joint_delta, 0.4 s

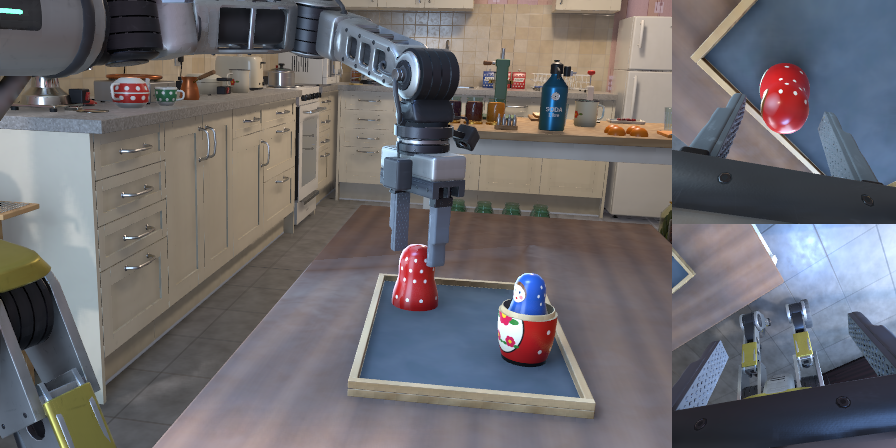R joints 131 32 -101 98 -54 97 -115, 387 -113 1149, 0 0 -100, 0 -100 0, 110. L joints 100 73 -111 108 -91 78 -87, 396 359 880, 0 0 -100, 85 -53 0, 67. Torso joints 386. Base. Camera 714 -420 1104, -47 85 -23, 87 49 3

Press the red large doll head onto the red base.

L468492490491481462503500
